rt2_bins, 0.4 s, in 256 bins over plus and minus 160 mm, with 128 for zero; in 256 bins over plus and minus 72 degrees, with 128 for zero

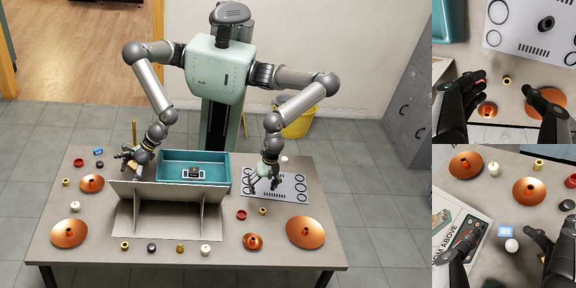R 644 -187 90, 43 -40 -81, -70 -72 -2, 76, tips 0 -51 145, 23 102 130, 0 42 146, -23 101 131. L 522 356 123, 0 0 -100, -37 93 0, 63, tips 0 41 145, 23 -40 147, 0 -39 147, -23 -40 147. Base. Camera 1630 401 1245, -74 -17 -65, -30 95 9

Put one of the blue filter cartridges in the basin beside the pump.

0 129 127 116 126 127 128 127 128 130 128 128 127 129 128 120 127 128 127 129 128 128 128 128 128 128 127 128 128 128 128 128 128 128 128 128 128 128 128 128 128 128
